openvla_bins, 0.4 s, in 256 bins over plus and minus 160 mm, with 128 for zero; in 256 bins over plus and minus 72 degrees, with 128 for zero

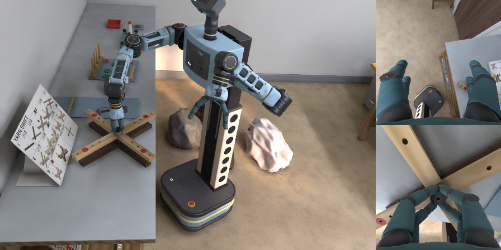R -347 16 1714, -7 79 61, -33 -60 73, 3, tips 19 -9 131, 19 10 130, -19 10 131, -19 -10 130. L 74 -18 1271, -28 94 19, -96 -27 -3, 112, tips 19 66 131, 19 -66 131, -19 -66 131, -19 66 131. Base. Camera 1196, 7 -79 -61

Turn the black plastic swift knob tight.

127 128 128 122 193 178 0 128 128 128 128 128 128 128 128 128 128 128 128 128 128 128 128 128 128 255 128 128 128 128 128 128 128 128 128 128 128 128 128 128 128
